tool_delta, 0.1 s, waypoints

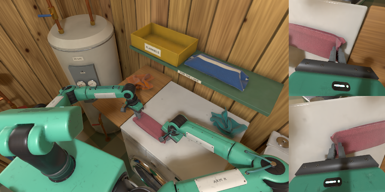R 105 880 451, -18 97 17, -73 -25 63, 10. L -64 879 604, 20 97 -16, -73 26 63, 7. Base. Camera 899, -2 75 66, 100 3 0

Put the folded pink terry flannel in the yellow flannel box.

R500501495499501500497 L500500497499501500497 B500500500
